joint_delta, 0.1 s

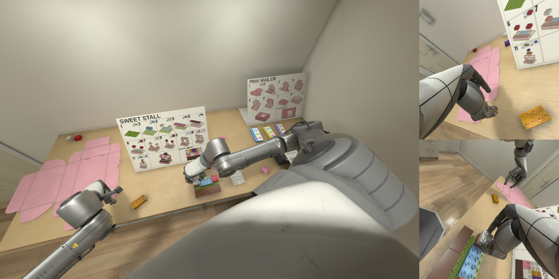R joints 20 56 -67 135 33 -50 8, 373 -125 71, 0 -1 -100, 31 95 -1, 15, tips 15 28 134, 17 70 135, 7 49 68, -11 46 60. L joints 21 49 -61 129 4 -87 85, 494 215 102, 0 0 -100, -98 -21 0, 22, tips 14 -24 134, 16 -78 136, 7 -46 80, -11 -43 71. Torso joints 821. Base. Head -33 52. Camera 117 -41 732, 51 -33 -79, -54 -84 0

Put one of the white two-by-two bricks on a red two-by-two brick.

R498500499501498500500485t502529490i505473489m500499501r500499500 L500500500500500500500499t500500500i500500500m500500500r500500499 B500500500 E501500
